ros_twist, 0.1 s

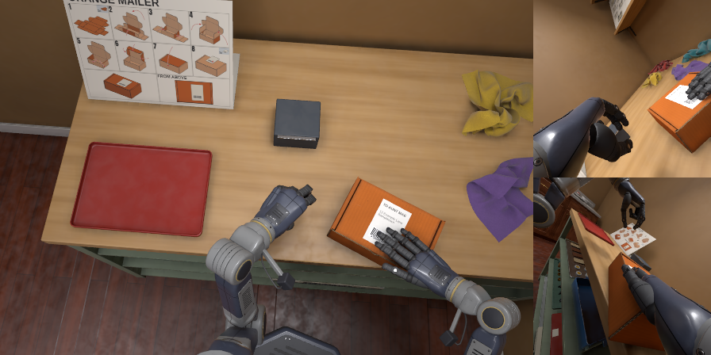R 456 -86 886, 15 36 -92, 35 85 38, 30, tips 55 104 74, 27 143 97, 4 154 102, -18 145 97, -39 123 85. L 470 190 1032, 47 -17 -87, -81 30 -50, 23, tips 15 -28 125, 24 -66 126, 6 -66 125, -10 -40 66, -21 -39 59. Base. Camera 191 168 1941, 32 12 -94, 37 -93 1

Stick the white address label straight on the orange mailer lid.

right_twist: {linear: {x: 0.000, y: 0.000, z: 0.000}, angular: {x: 0.00, y: 0.00, z: 0.00}}
right_gripper: {position: 0.028}
right_thumb: {thumb_x: 0.000, thumb_y: 0.000, thumb_z: 0.000}
right_index: {index_x: 0.000, index_y: 0.000, index_z: 0.000}
right_middle: {middle_x: 0.000, middle_y: 0.000, middle_z: 0.000}
right_ring: {ring_x: 0.000, ring_y: 0.000, ring_z: 0.000}
right_little: {little_x: 0.000, little_y: 0.000, little_z: 0.000}
left_twist: {linear: {x: 0.000, y: 0.000, z: 0.000}, angular: {x: 0.00, y: 0.00, z: 0.00}}
left_gripper: {position: 0.024}
left_thumb: {thumb_x: 0.000, thumb_y: 0.000, thumb_z: 0.000}
left_index: {index_x: 0.000, index_y: 0.000, index_z: 0.000}
left_middle: {middle_x: 0.000, middle_y: 0.000, middle_z: 0.000}
left_ring: {ring_x: 0.000, ring_y: 0.000, ring_z: 0.000}
left_little: {little_x: 0.000, little_y: 0.000, little_z: 0.000}
cmd_vel: {linear: {x: 0.000, y: 0.000}, angular: {z: 0.00}}
